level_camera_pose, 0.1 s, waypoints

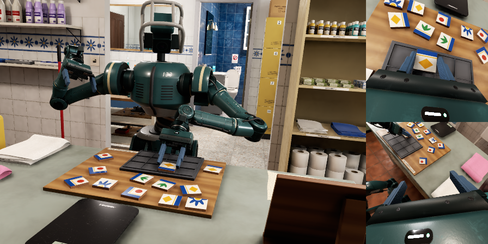R -413 163 1255, 39 62 -68, -69 -29 -66, 110. L -29 367 952, -21 64 -74, -97 -6 23, 54. Base. Camera 413, 1 23 97, 100 -5 0
R397541564539562432431471434110 L493592488479564426403494523054 B500500500

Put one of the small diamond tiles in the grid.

L493592488479564426403494522064
